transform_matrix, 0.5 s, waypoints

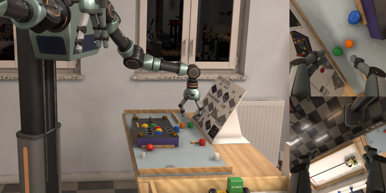R 330 -399 534, 0 0 -100, 0 100 0, 126, tips 0 -75 146, 12 74 147, -12 74 147. L 431 584 81, 0 0 -100, -99 10 0, 63, tips 0 41 145, 12 -39 146, -12 -39 147. Base. Camera 802 -1376 649, -30 93 -23, 95 31 2
right matrix: -1.000 0.000 -0.002 0.330 0.000 1.000 -0.001 -0.399 0.002 -0.001 -1.000 0.534; gripper: 0.126; thumb: 0.000 -0.075 0.146; index: 0.012 0.074 0.147; middle: -0.012 0.074 0.147
left matrix: -0.104 -0.995 -0.001 0.431 -0.995 0.104 0.003 0.584 -0.003 0.001 -1.000 0.081; gripper: 0.063; thumb: 0.000 0.041 0.145; index: 0.012 -0.039 0.146; middle: -0.012 -0.039 0.147
base: 0.000 0.000 0.000

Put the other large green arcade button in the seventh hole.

right matrix: -1.000 0.000 -0.003 0.330 0.000 1.000 0.000 -0.399 0.003 0.000 -1.000 0.534
left matrix: -0.104 -0.995 -0.003 0.431 -0.995 0.104 -0.005 0.585 0.005 0.002 -1.000 0.040; gripper: 0.023; thumb: 0.000 0.019 0.146; index: 0.012 -0.017 0.146; middle: -0.012 -0.017 0.147
